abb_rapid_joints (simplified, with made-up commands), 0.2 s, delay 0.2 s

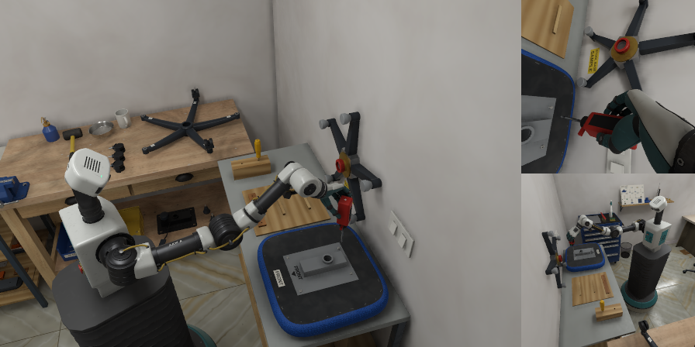R joints 85 11 43 3 -79 -54, 735 -387 297, 26 -52 -82, 85 52 -6, 36, tips 16 20 124, 21 72 125, 4 71 126, -13 70 122, -28 70 109. Torso joints 328. Base. Camera -18 -1116 1337, 40 66 -64, 82 -56 -7
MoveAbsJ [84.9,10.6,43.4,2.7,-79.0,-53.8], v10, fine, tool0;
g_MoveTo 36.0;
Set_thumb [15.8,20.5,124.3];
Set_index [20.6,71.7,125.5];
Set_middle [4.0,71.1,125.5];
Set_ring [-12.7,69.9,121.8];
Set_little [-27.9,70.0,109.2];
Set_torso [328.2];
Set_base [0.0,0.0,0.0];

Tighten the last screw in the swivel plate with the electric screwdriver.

MoveAbsJ [78.4,8.3,47.9,0.5,-76.8,-50.5], v150, fine, tool0;
g_MoveTo 21.0;
Set_thumb [16.0,56.7,111.5];
Set_index [20.3,55.0,121.6];
Set_middle [4.6,62.8,123.0];
Set_ring [-11.9,62.9,119.6];
Set_little [-27.4,70.4,109.2];
Set_base [0.1,0.1,0.0];
